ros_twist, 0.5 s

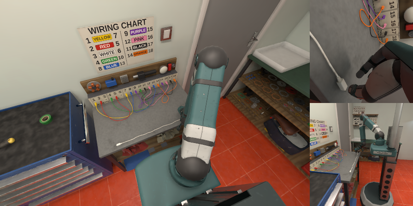R 396 -218 45, 6 -55 -83, 100 10 0, 9, tips 16 30 124, 15 63 125, 6 44 74. Base. Camera 10 150 828, 57 -19 -80, -32 -95 0

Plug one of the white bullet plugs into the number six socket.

twist: {linear: {x: -0.010, y: -0.009, z: -0.055}, angular: {x: -0.05, y: 0.00, z: 0.01}}
gripper: {position: 0.009}
thumb: {thumb_x: 0.000, thumb_y: 0.000, thumb_z: 0.000}
index: {index_x: 0.000, index_y: 0.000, index_z: 0.000}
middle: {middle_x: 0.000, middle_y: 0.000, middle_z: 0.000}
cmd_vel: {linear: {x: 0.000, y: 0.000}, angular: {z: 0.000}}
